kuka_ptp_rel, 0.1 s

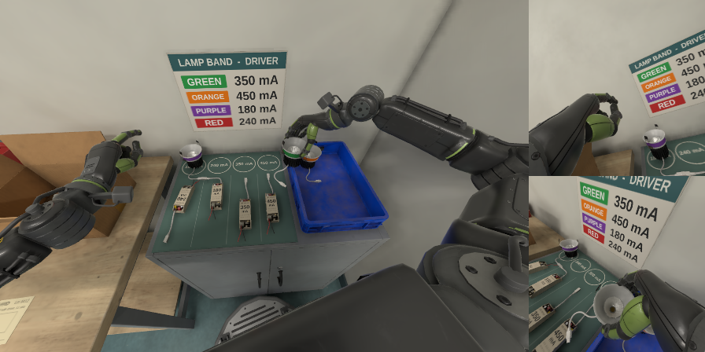R joints 70 75 -64 110 88 -55 37, 489 -274 1082, -3 42 -91, 100 8 1, 72, tips 15 6 124, 20 96 126, 4 90 125, -12 90 122, -27 90 109. L joints 59 63 -67 129 -3 -48 95, 538 165 1125, 67 -35 -65, -70 -3 -71, 0, tips 33 -78 95, 29 -109 121, 5 -40 64, -10 -38 59, -22 -37 54. Torso joints 477. Base. Head -20 48. Camera 97 -27 1444, 63 -22 -75, -34 -94 0

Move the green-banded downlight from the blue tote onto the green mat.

R: PTP_REL {A1 0.61, A2 -2.01, A3 -0.35, A4 0.30, A5 -5.28, A6 -1.58, A7 6.94}
R: GRIP(57.8)
